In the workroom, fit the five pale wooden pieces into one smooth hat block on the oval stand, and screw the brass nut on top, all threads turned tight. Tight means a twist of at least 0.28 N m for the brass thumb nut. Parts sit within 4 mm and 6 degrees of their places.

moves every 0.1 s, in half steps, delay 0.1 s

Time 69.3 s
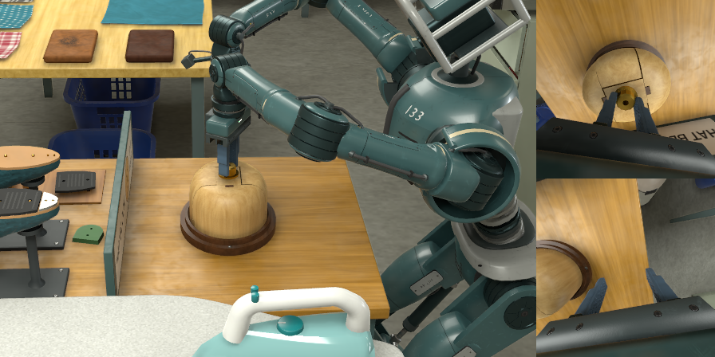C530 R481726700499600500493500600068e534663753 L484724644499600501450500414030e523668579

L502500498500614500500
L502500498498614500500
L502500498498614500500
L502500498500614500500
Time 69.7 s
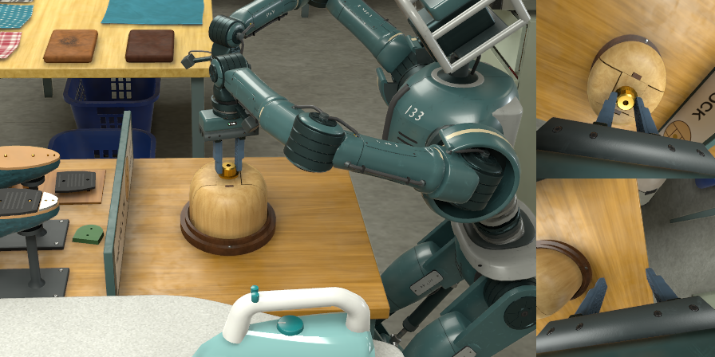C530 R481726700499600500493500600068e534663753 L484724644499600501402500480030e522673578

L500500498500614500500
L500500498500614500500e498508498
L500500498500614502500
L500500498500612502500
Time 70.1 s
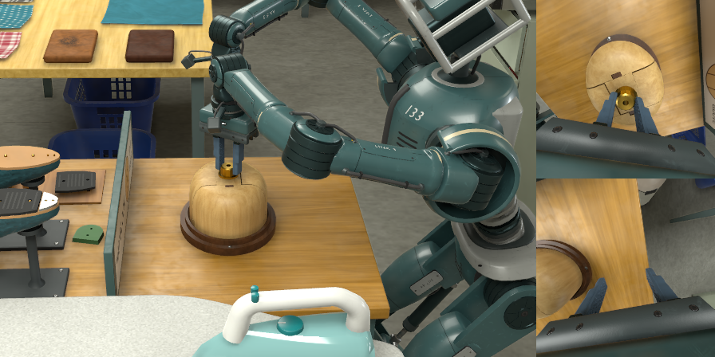C530 R481726700499600500493500600068e534663753 L484724644500600501419499559030e521676578

L500500498500614500500
L500500498500614500500
L500500500500614502500
L500500500500614502500
